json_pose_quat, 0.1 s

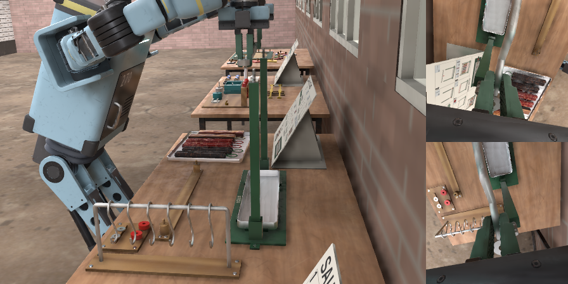R 524 -413 441, 0 0 -100, 100 0 0, 10. L 524 -18 442, 0 2 -100, -100 0 0, 10. Base. Camera 617 -1490 576, -15 95 -29, 99 15 -4
{"right": {"position": [0.524, -0.413, 0.441], "rotation": [0.001, 0.707, 0.707, -0.001], "gripper": 0.010}, "left": {"position": [0.524, -0.018, 0.442], "rotation": [0.006, -0.706, 0.708, 0.005], "gripper": 0.010}, "base": [0.000, 0.000, 0.000]}

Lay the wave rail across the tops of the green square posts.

{"right": {"position": [0.534, -0.411, 0.440], "rotation": [0.001, 0.709, 0.705, -0.001], "gripper": 0.000}, "left": {"position": [0.534, -0.017, 0.442], "rotation": [0.006, -0.707, 0.707, 0.005], "gripper": 0.000}}
